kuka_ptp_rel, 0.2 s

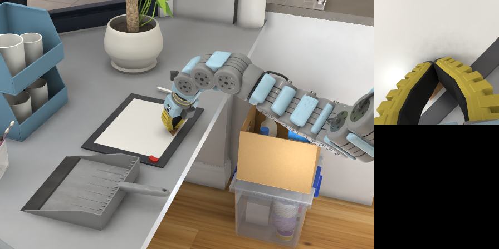R joints -13 11 29 17 37 -30 28, 740 -264 849, 35 -25 -90, -58 -81 0, 0. Torso joints 252. Camera 238 1184 1826, 25 -81 -54, -95 -31 2

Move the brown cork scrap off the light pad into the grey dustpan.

PTP_REL {A1 0.22, A2 0.14, A3 0.15, A4 0.23, A5 0.12, A6 -0.31, A7 0.34}
GRIP(0.2)
